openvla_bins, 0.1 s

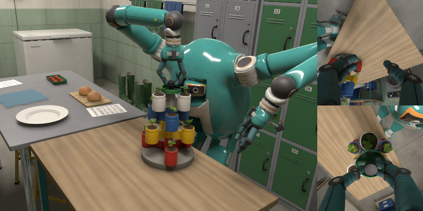R 49 -94 1212, -3 93 35, 99 -1 11, 23, tips 0 -20 146, 12 20 147, -12 20 146. L 279 129 1038, -45 79 41, -25 33 -91, 61, tips 0 40 146, 12 -39 147, -12 -39 147. Base. Camera 675, 3 -94 -35

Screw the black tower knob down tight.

128 128 128 127 165 142 16 128 128 128 128 128 128 128 128 128 128 128 128 128 128 128 126 128 128 128 128 128 128 128 128 128 128 128 128
